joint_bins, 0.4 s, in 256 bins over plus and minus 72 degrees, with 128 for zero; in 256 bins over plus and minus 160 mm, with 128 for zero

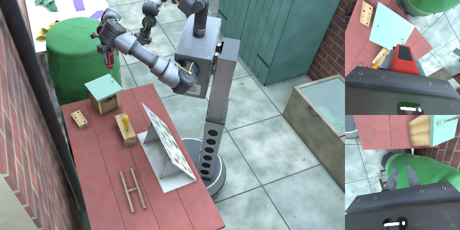R joints 91 51 -94 135 -63 -18 30, 454 -196 259, 31 37 -88, 56 67 48, 27. L joints 119 0 -115 86 -67 31 -29, 537 30 360, 0 0 -100, -42 -91 0, 42. Torso joints 837. Base. Camera -110 1382 1576, 13 -65 -75, -97 -23 4

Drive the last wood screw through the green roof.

128 128 128 128 128 128 128 62 126 127 128 128 128 126 129 74 128 128 128 128
